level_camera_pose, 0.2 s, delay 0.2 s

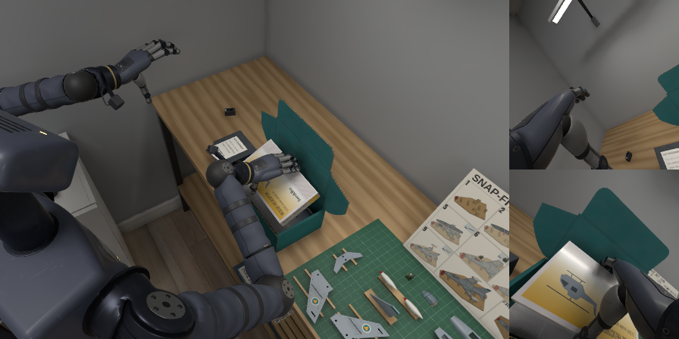R 49 859 694, 33 92 20, 78 -39 48, 96, tips 16 -26 115, 22 119 115, 5 118 118, -12 118 115, -28 112 97. L -249 618 852, 49 73 48, -53 68 -51, 96, tips 16 30 112, 21 -123 113, 4 -123 115, -13 -124 111, -29 -120 89. Base. Camera 1837, -1 76 64, 100 1 0
R512715424533592520578461548096t500500500i500500500m500500500r500500500l500500500 L438655463549573548447568449096t500500500i500500500m500500500r500500500l500500500 B500500500

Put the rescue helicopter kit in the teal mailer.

R514725424532593520578462549096t495511504i500489505m500489503r501488504l499502498 Li500501500l500499499
